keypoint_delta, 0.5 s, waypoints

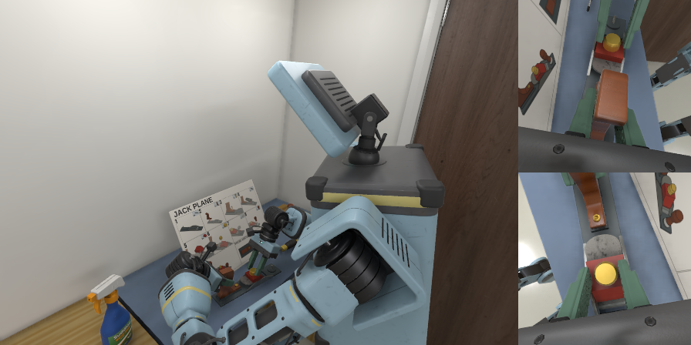R 20 703 844, -34 89 -30, -66 0 75, 33. L -69 692 768, 58 64 50, 65 0 -76, 22. Base. Camera 760, 2 36 93, 100 -6 0

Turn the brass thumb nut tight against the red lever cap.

R461489467575526563575527563 L500498499495500506504500497
